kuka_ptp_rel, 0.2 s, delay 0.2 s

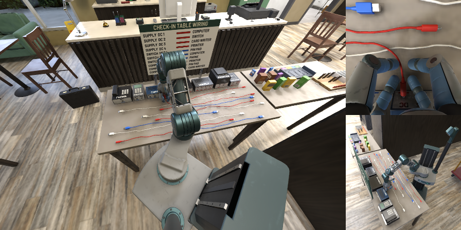R joints 74 -36 40 91 -1 57 -40, 425 -401 30, -10 9 -99, 99 6 -9, 31, tips 0 -25 158, 25 0 158, 0 25 157, -25 0 157. Torso joints 578. Base. Head -54 54. Camera -17 104 720, 35 -48 -81, -81 -59 0

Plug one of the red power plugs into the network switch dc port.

PTP_REL {A1 0.06, A2 0.03, A3 0.34, A4 0.11, A5 0.02, A6 -0.43, A7 -0.11}
GRIP(30.8)
